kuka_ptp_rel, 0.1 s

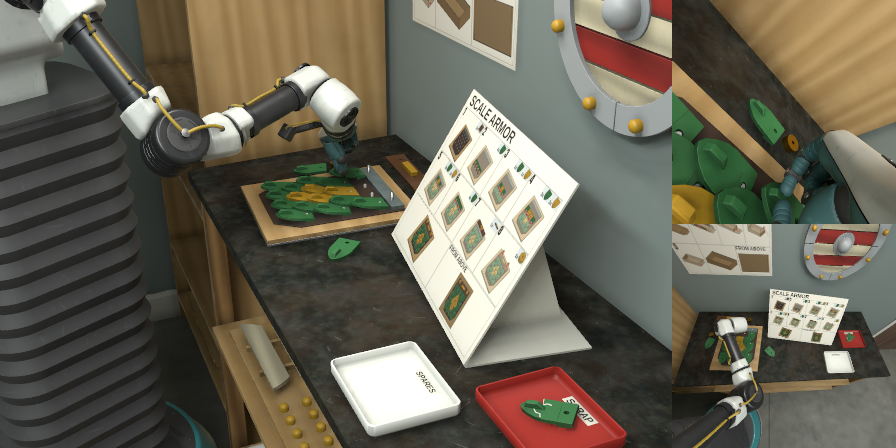R joints 9 35 91 66 -68 -67, 480 -353 39, 26 -5 -96, 49 87 8, 0, tips 18 36 106, 19 55 109, 7 45 64, -10 43 58, -21 41 52. Torso joints 456. Base. Camera -675 -1574 748, 61 66 -44, 72 -69 -4

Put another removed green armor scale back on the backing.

PTP_REL {A1 0.55, A2 -0.05, A3 -0.62, A4 0.39, A5 -0.52, A6 -0.04}
